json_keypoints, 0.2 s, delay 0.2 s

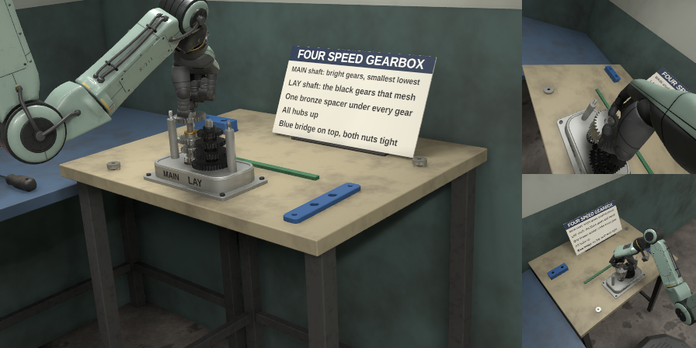R 516 28 135, -6 9 -99, 82 57 0, 10, tips 22 35 129, 24 74 131, 8 55 75, -13 52 67. Base. Camera -426 -1104 494, 67 67 -32, 69 -72 -6
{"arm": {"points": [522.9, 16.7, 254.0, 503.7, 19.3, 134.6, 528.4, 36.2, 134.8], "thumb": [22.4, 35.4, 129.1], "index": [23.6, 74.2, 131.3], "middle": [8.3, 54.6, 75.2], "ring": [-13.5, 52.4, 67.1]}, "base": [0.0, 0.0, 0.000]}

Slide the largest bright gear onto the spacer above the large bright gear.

{"arm": {"points": [522.3, 15.8, 244.8, 507.2, 21.4, 125.5, 523.8, 32.6, 125.6], "thumb": [23.7, 50.4, 121.8], "index": [26.6, 58.5, 122.9], "middle": [8.4, 54.6, 75.1], "ring": [-13.5, 52.5, 67.2]}, "base": [-0.1, 0.0, 0.000]}
